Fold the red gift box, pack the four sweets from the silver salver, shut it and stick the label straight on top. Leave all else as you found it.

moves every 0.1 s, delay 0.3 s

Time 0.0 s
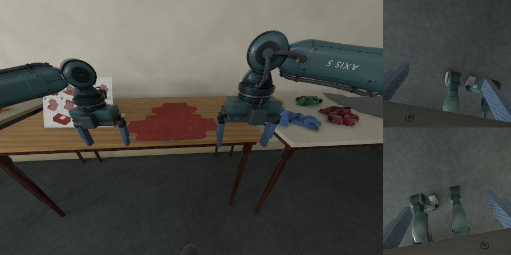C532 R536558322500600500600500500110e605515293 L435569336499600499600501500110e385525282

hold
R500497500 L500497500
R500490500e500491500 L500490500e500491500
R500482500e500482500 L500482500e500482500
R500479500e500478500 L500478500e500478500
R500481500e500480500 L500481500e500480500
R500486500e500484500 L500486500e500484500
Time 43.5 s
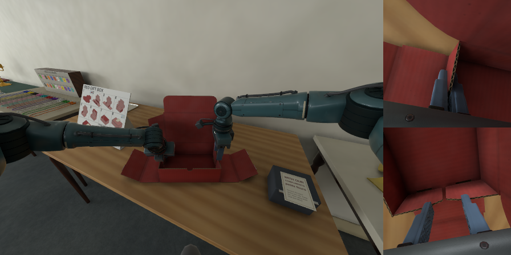C532 R530599354500600502497498600041e587525307 L472609364499586551600501501009e408538304

hold
L500497499499500500500
L500486494496500500500
L499473489491500499492
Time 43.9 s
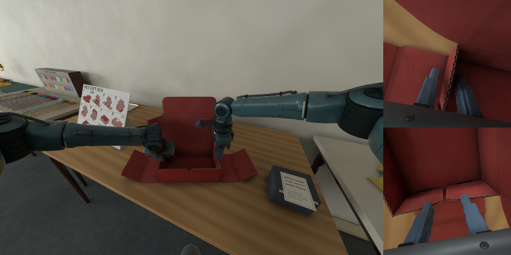C532 R530599354500600502497498600041e587525307 L472609364499587550600500501026e408538304

L492462483486500498500
L481461481482501496500
L463477486481503491492
L448493493481503487500e463506472
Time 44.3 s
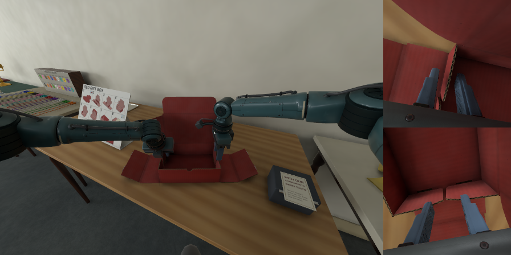C532 R530599354499600502497498600041e587525307 L471601360500591542600499501020e405532302

L441501495482503486497
L442505496485503485500
L446516497489502481497
L454526498494501480500
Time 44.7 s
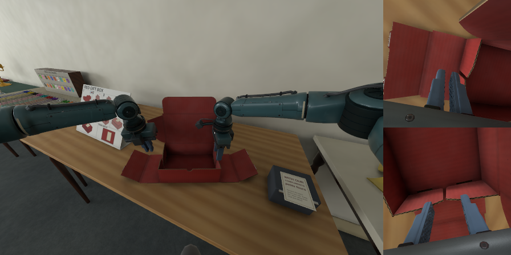C532 R531599354500600502497498600041e587525307 L453592355515598515599484500005e391534291

L469534500498501483500
L486536501500501488500
L501532501500500494500
L509523500e503506504
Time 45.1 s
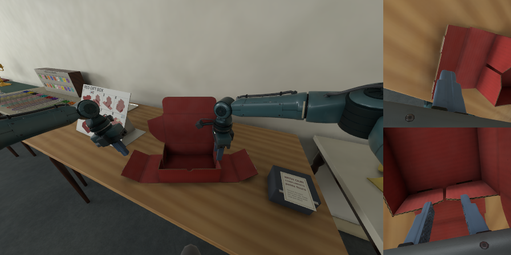C532 R531599354500600502497498600041e587525307 L431600354543591501591457501000e383545282

L508512500
hold
hold
L507497498500500500514
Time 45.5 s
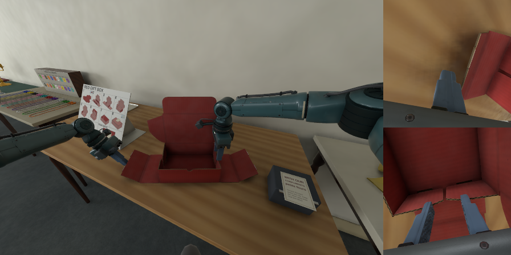C532 R530598354500600502497498600041e587525307 L432612353550586500586450501000e383548283

L513492497500500500528
L515480498
L516470500500499500534
L519469500500500498500
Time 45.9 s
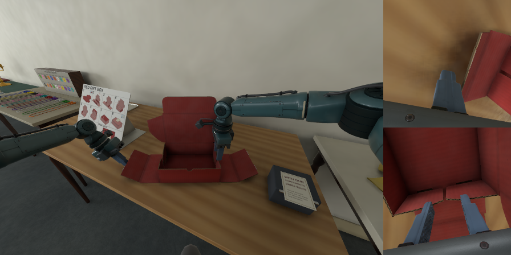C532 R530598354500600502497498600041e587525307 L434611353550587500587450501004e383548283

L523473501500500496530
L528479501500500493500
L532485501500500491526e505498508
L532495501500500491500e505501506
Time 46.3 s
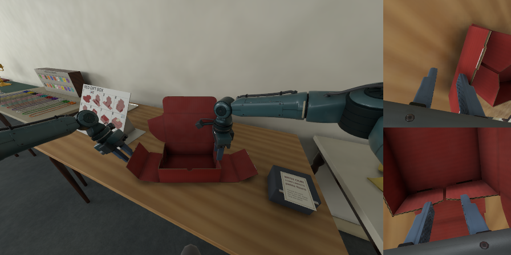C532 R531598354500600502497498600041e587525307 L441599352551586501586449501040e384544283

L530502501500500491512e505506506
L527508501500500491500
L525510501500500491488
L530506501
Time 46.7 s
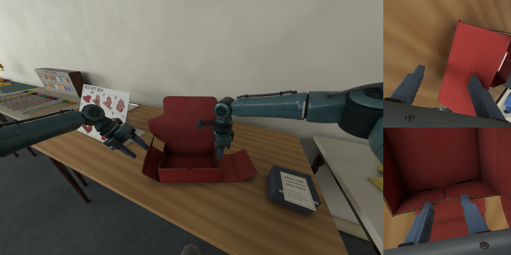C532 R530599354500600502497498600041e587525307 L455594353562579501579438501074e386545286

L536501502500501501487
L532501501499501511500
Re500503501 L522504501500500519490e522477521
L513506503505499521500e520473517
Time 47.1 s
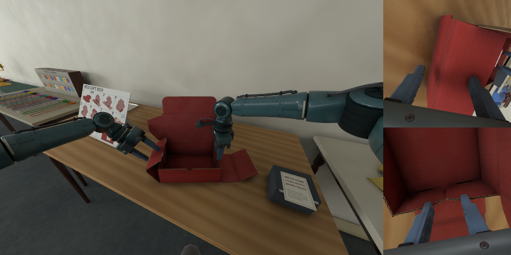C532 R531598354500600502497498600041e587525307 L468596353569572501572431501059e390548291

L509508505509499521490e518476513
L504510507511498523500
L503510508513497524490
L500511509513495523500
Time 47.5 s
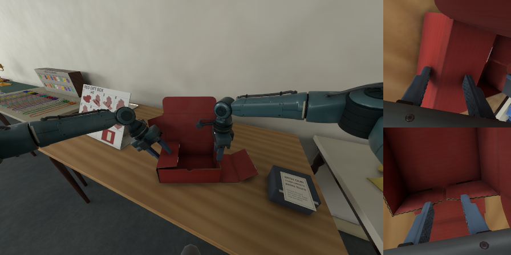C532 R530599354500600502497498600041e587525307 L476598353547588505588453499046e399538298

L498512509513495520490
L495513509512495517500
L495513509512495513510
L496514507512496509500
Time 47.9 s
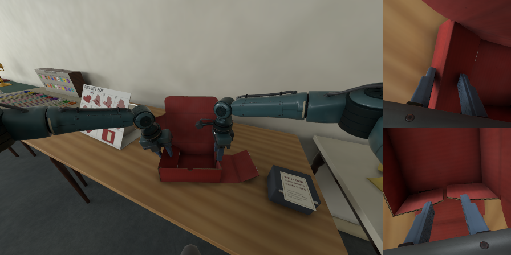C532 R530598354500600501497499600041e587525307 L475601357513596525599487498031e409529304

L497514504510497506500
L497514502506497506500
L494514501502497506490e511502505
L492513501
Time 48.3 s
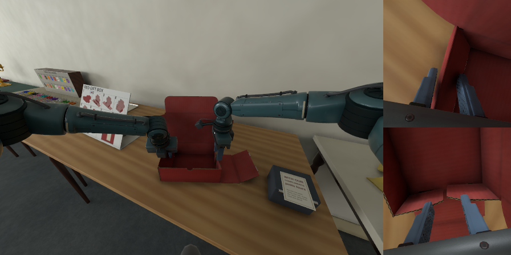C532 R530599354500600501497499600041e587525307 L474606359494590542600505504038e415528306

L491511501
L492509500
L493507500
hold
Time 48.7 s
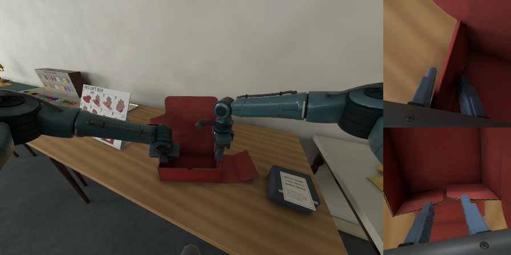C532 R530599354500600501497499600041e587525307 L474609360489588546599509506032e417528307

hold
L494505501498499502500
hold
hold
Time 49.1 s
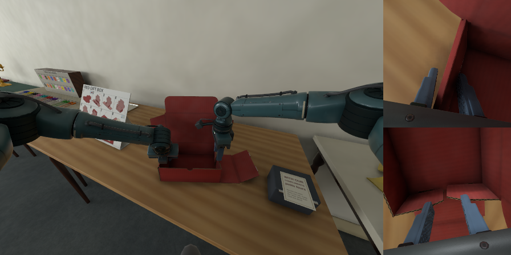C532 R530599354500600501497499600041e587525307 L473610359489588546599509506029e417529307

hold
hold
hold
hold
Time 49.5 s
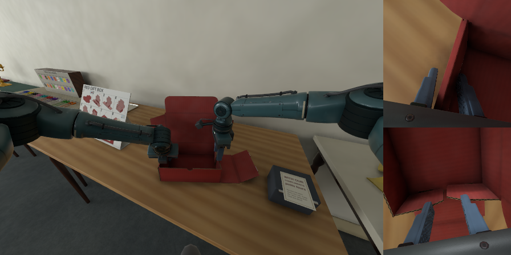C532 R530599354500600501497499600041e587525307 L473610359489588545599509506029e417529307

hold
hold
hold
hold
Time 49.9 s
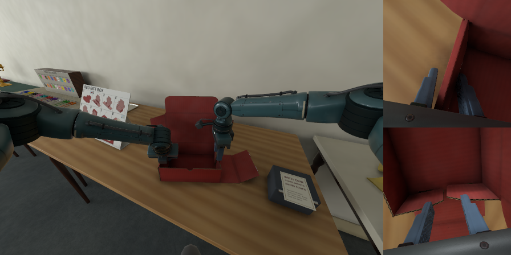C532 R530599354500600501497499600041e587525307 L473610359489588545599509506029e417529307

R501509498499500500505 L497506505499502502497
R501508498 L497508510500504502500
R501507498 L496507509500503501500
R500508498 L495506504
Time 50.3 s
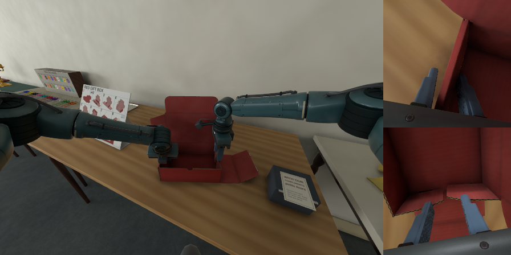C532 R530599354500600501497499600041e587525307 L473610359489588545599510506029e417529307

L495504502
hold
L495503502499499501497
hold
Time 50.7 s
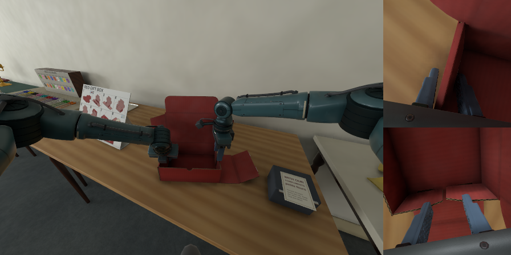C532 R530598354499600501497499600045e587525307 L473612362491588546599510501027e417530307

hold
L496503501500499501497
hold
L496503501500499501497
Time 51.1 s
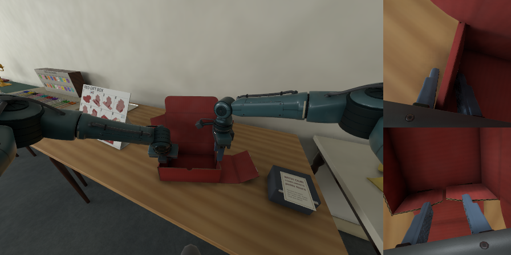C532 R530598354499600501497499600045e587525307 L473612362490589545599510502026e417530307

hold
L496505501500500501497
L495507501
L495510501500499501497
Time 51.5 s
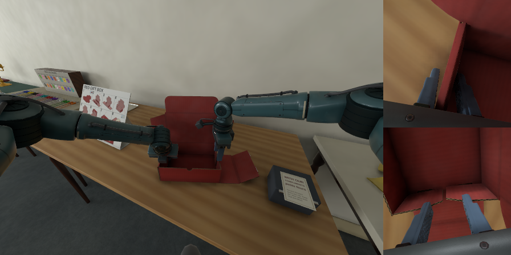C532 R530598354499600501497499600045e587525307 L473612362490589545599510502024e417530307

L495513501500499501497
L495515501
L495518501
L494520501
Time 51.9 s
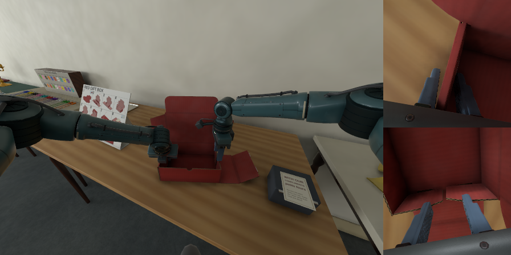C532 R530598354499600501497499600045e587525307 L473612362491588546600510502023e417531308

L494521501
L494522502
L494522502
hold
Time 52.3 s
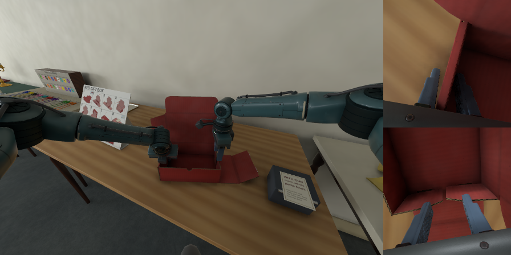C532 R530599354499600502498498600045e587525308 L472613362491589545600510502023e417531308

L495521502502500501490
L495521503502500501509
L495521503502500500490
R500508499 L497521503502501500503
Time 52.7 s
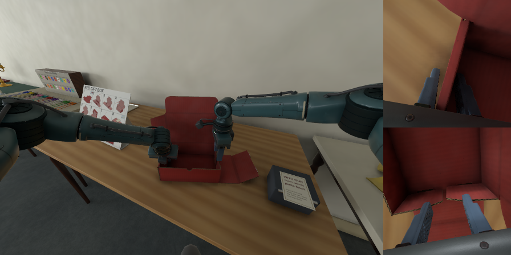C532 R530598354499600501498499600045e587525308 L472613362490589544599511502024e417532308

L497520503502501501517
L498516502e503505502
L499511503e502501501
L499506503
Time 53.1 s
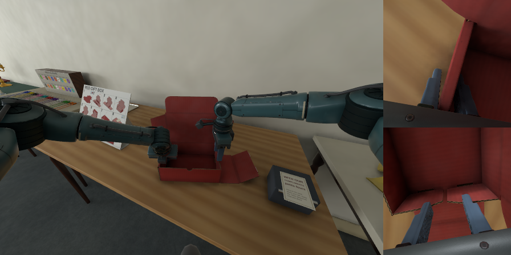C532 R531598354499600501497499600045e587525308 L472613362490589544599510503020e417532308

L499501503
L499497502
L499495502
L499496502
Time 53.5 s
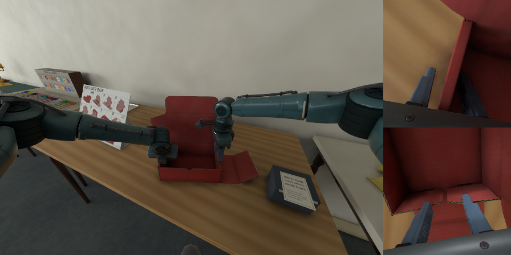C532 R531598354500600501497499600045e587525307 L472613362490589544599510502036e417530308

hold
hold
hold
hold
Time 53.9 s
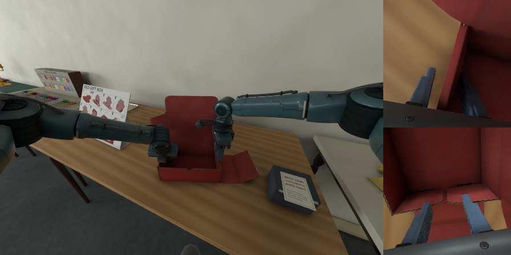C532 R530598354500600501497499600045e587525307 L472611362489589545599511502036e417530307

hold
L499502501
hold
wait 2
R500506499499500500505 L500503502500501500497
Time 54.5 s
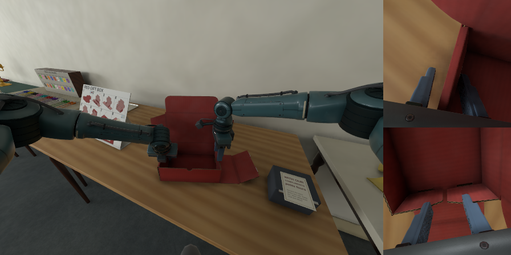C532 R531598354500600501497499600045e587525307 L472611362489588546599511502036e417530307

R500503499 L500505502
R500501499 L500505502500501500497
R500501498 L499504501
L499503501500500500497
hold
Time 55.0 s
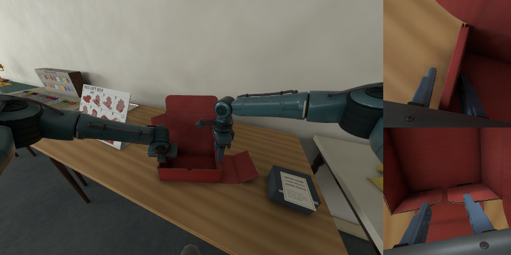C532 R531598354499600500498500600050e587525307 L472612362490588546599511501031e417530307

hold
L499503501500500501497
hold
L499502501500500500497
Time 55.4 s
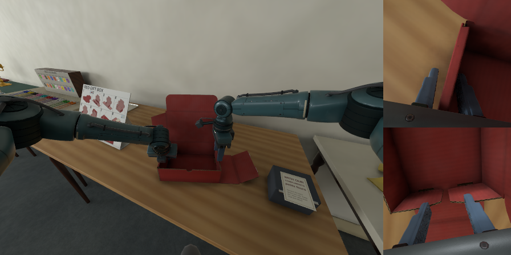C532 R530598353499600500497500600050e587525307 L472612362490588546599510501028e416531307

hold
L499502501500500500497
R501502500
L499502501500500500497
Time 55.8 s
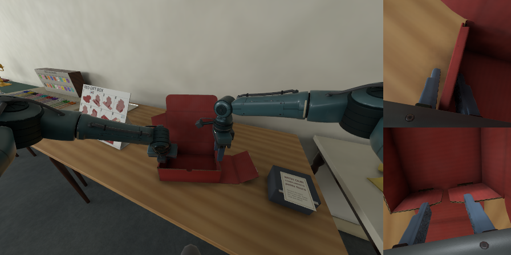C532 R530598353499600500497500600050e587525307 L472612362490589545599511501022e417531307

hold
L499502501501500501497
hold
L499502500500499500497
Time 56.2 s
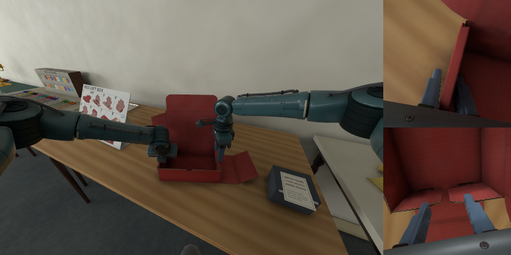C532 R531598353499600500497500600050e587525307 L472612362490589545599510501018e416531307

hold
L499504501500500501497
L499506501
L499508501
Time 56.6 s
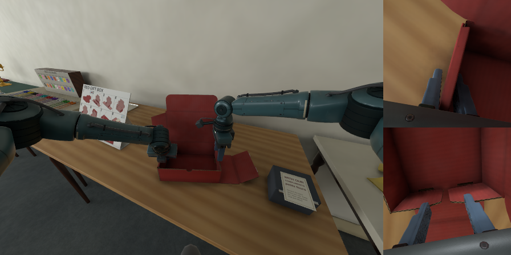C532 R531598353499600500497500600050e587525307 L472612362491589545600510501017e416531307

L498511501
L498514501
L498517501
L497518501
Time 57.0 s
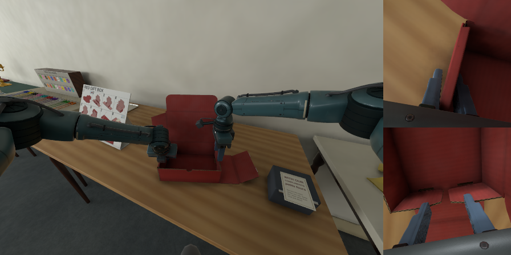C532 R531598353499600500497500600050e587525307 L472612363491589545600510500017e416531307

L497520502
L497520502e505507503
L497520502
L497520502
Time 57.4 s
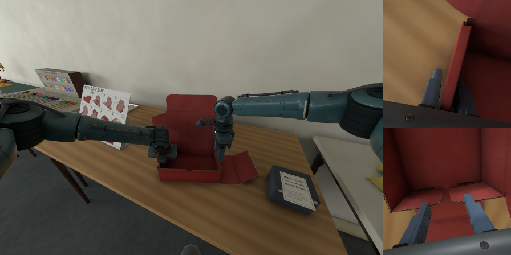C532 R531598354499600500497500600050e587525307 L472613363491589544599510501018e416532308

L497520502
hold
hold
L497520502502500501510
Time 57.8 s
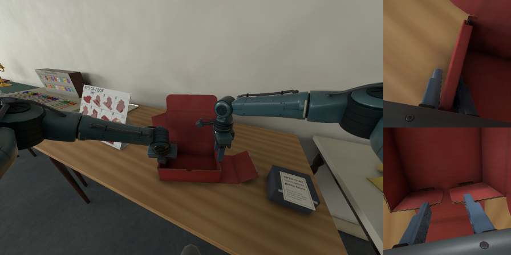C532 R531597354499600500497500600050e587525308 L472614363491589544600510501017e417531308

L497520502502500501506
hold
hold
hold
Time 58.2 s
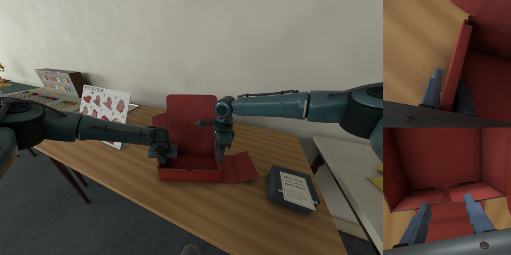C532 R531597354499600500497500600050e587525307 L472614363491589544600510501023e417532308

hold
L498517503503500501513
L499513503
L499508503
L500502503
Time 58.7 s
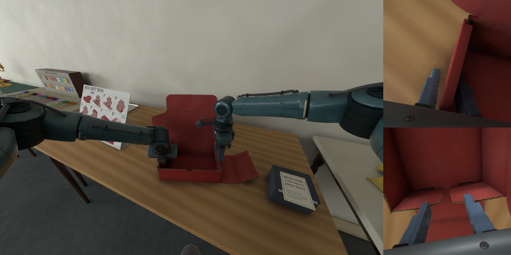C532 R531597354500600500497500600050e587525307 L472614363491590543600510500023e417531308

L500498503503500501500
L500494502
L500494502
L500496501
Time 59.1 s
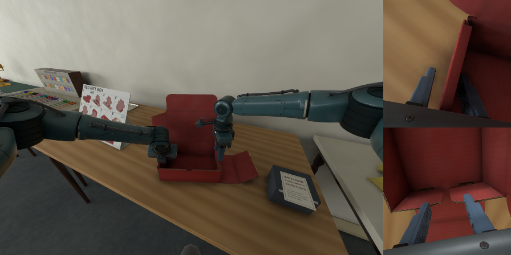C532 R531597353500600500497500600050e587524307 L472613362490589544599511500036e417531307

hold
hold
hold
hold
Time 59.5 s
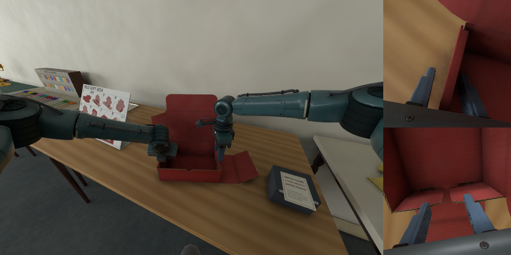C532 R531597353500600500497500600050e587524307 L471611363490588545599511501036e416530307

hold
L501501500
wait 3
R501493500500502500500 L499504501500500500493
R504484500499506500460 L498508501
R512484500498516502460e510491493 L498509500
